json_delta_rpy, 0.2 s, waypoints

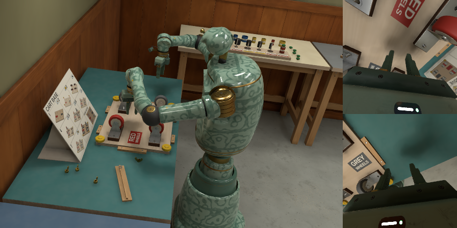R 392 -347 157, 1 0 -100, -30 -96 -1, 52. L 501 24 94, 1 -1 -100, 95 31 0, 32. Base. Camera 306 1670 1073, -1 -86 -50, -99 -6 12

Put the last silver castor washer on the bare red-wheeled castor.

{"right": {"position": {"x": -0.3, "y": 0.1, "z": 0.0}, "rotation": {"roll": -0.1, "pitch": 0.0, "yaw": 0.0}}, "left": {"position": {"x": -20.5, "y": 62.9, "z": -8.0}, "rotation": {"roll": 0.3, "pitch": 0.8, "yaw": 0.0}}}
